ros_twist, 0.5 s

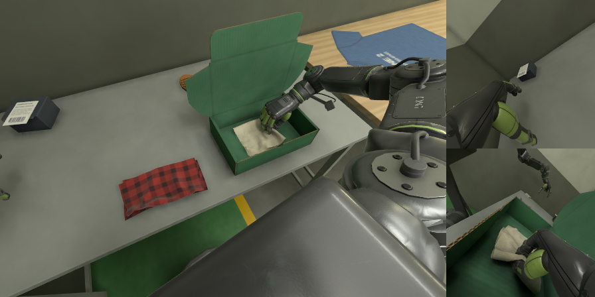R 382 -437 26, 2 24 -97, 14 96 24, 0, tips 16 36 123, 21 51 125, 5 51 125, -13 53 122, -29 56 110. L 558 304 154, 26 1 -97, -97 -2 -26, 95, tips 15 8 124, 24 -102 125, 6 -102 125, -10 -40 66, -21 -39 60. Base. Head -33 55. Camera 82 -39 585, 48 -31 -82, -54 -84 0

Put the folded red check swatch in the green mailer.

right_twist: {linear: {x: 0.000, y: -0.001, z: 0.000}, angular: {x: 0.00, y: 0.00, z: 0.00}}
right_gripper: {position: 0.026}
right_thumb: {thumb_x: -0.002, thumb_y: -0.019, thumb_z: 0.005}
right_index: {index_x: 0.000, index_y: 0.021, index_z: 0.000}
right_middle: {middle_x: -0.002, middle_y: 0.018, middle_z: 0.000}
right_ring: {ring_x: 0.002, ring_y: 0.013, ring_z: 0.000}
right_little: {little_x: 0.002, little_y: 0.010, little_z: -0.002}
left_twist: {linear: {x: 0.001, y: -0.001, z: 0.000}, angular: {x: 0.00, y: 0.00, z: 0.00}}
left_gripper: {position: 0.095}
left_thumb: {thumb_x: 0.000, thumb_y: 0.000, thumb_z: 0.000}
left_index: {index_x: 0.000, index_y: 0.000, index_z: 0.000}
left_middle: {middle_x: 0.000, middle_y: 0.000, middle_z: 0.000}
left_ring: {ring_x: 0.000, ring_y: 0.000, ring_z: 0.000}
left_little: {little_x: 0.000, little_y: 0.000, little_z: 0.000}
cmd_vel: {linear: {x: 0.000, y: 0.000}, angular: {z: 0.000}}
head: {pan: 0.00, tilt: 0.00}
